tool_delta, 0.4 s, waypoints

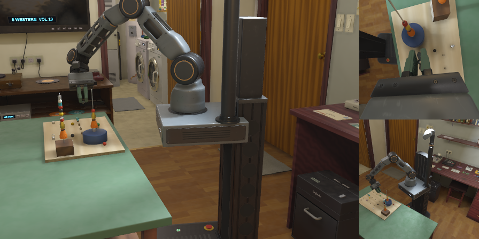R -387 351 1445, 21 75 -63, -95 -1 -32, 11. Base. Camera 516, 0 29 96, 100 0 0

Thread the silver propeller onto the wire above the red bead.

R589488485500501500498 B500500500
